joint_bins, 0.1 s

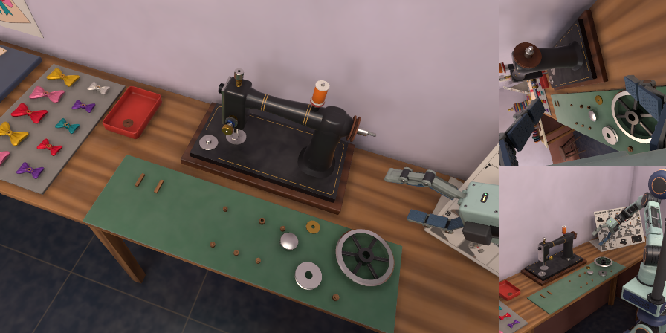R joints 53 53 17 78 38 74 -50, 557 -191 154, 30 74 -60, -1 -63 -77, 131. Torso joints 378. Base. Camera 143 31 750, 53 12 -84, 30 -95 6

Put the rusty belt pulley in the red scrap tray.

127 133 128 121 133 133 140 215 128 128 128 128
